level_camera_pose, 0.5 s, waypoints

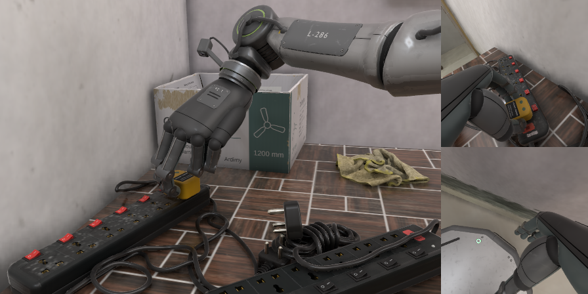R 1046 599 579, -44 78 -44, 21 57 79, 114, tips 18 -13 147, 25 124 148, 5 125 149, -15 125 145, -33 123 122. L -67 236 587, -24 96 16, 57 1 82, 36, tips 18 -29 148, 28 -83 149, 7 -83 149, -12 -50 67, -26 -50 60. Camera 1048, -1 30 95, 100 3 0
R761650395456578456521557579114t500500500i500500500m500500500r500500500l500500500 L483559397476596516557501582036t500500500i500500500m500500500r500500500l500500500

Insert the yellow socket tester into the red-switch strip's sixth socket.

L483564397477596516557500582021t503464488i498518495m499518493l501501501
